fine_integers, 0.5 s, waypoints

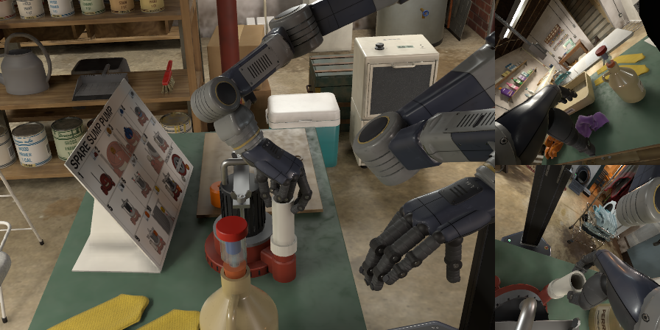R 462 61 180, 0 0 -100, -87 49 0, 35, tips 14 21 124, 24 70 125, 7 70 126, -10 43 56, -22 42 51. L 390 429 310, 26 8 -96, -96 1 -26, 96, tips 15 12 123, 21 -106 124, 4 -106 125, -13 -107 122, -28 -104 102. Base. Camera 670 916 789, -14 -85 -51, -98 19 -5
46185,6100,18048,15895,-27080,-30,3482,1383,2051,12431,2355,7042,12537,695,7024,12582,-1004,4309,5586,-2191,4199,5070,39000,42942,30992,-20389,20449,-1877,9600,1509,1199,12309,2107,-10566,12423,400,-10620,12530,-1251,-10690,12154,-2811,-10438,10221,0,0,0

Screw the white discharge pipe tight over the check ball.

46146,5904,18648,15877,-27094,-38,2049,1703,4228,11929,2226,6012,12271,664,5917,12214,-1034,4260,5606,-2118,4118,5130,38919,42833,31097,-20418,20457,-1907,9600,1509,1199,12309,2107,-10566,12423,400,-10619,12530,-1251,-10690,12154,-2811,-10438,10222,-20,8,-4
